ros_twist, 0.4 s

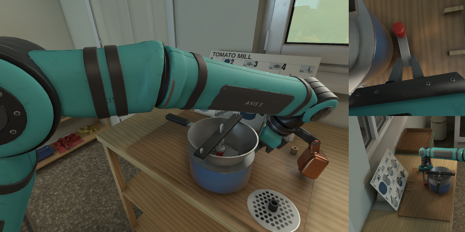R 844 8 32, -23 41 -88, 87 49 0, 21. Camera 459 -291 424, 35 79 -49, 89 -44 -7

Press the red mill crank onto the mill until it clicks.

twist: {linear: {x: 0.033, y: 0.014, z: 0.070}, angular: {x: 0.00, y: 0.00, z: 0.00}}
gripper: {position: 0.000}
